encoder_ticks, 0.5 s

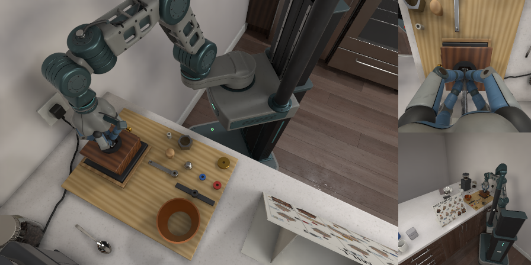R joints -1 -35 16 86 1 78 31, 548 232 1045, 0 0 -100, 100 8 0, 13, tips 0 -16 157, 16 0 157, 0 16 157, -15 0 158. Torso joints 581. Base. Camera 377 648 1699, -13 -49 -87, -97 24 1
2041,1647,2235,3027,2058,2932,2396,13,0,-16,157,16,0,157,0,16,157,-15,0,158,581,0,0,2048

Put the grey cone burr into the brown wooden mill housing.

2042,1646,2237,3034,2053,2921,2400,14,0,-18,157,18,0,158,0,18,157,-17,0,158,580,0,0,2048
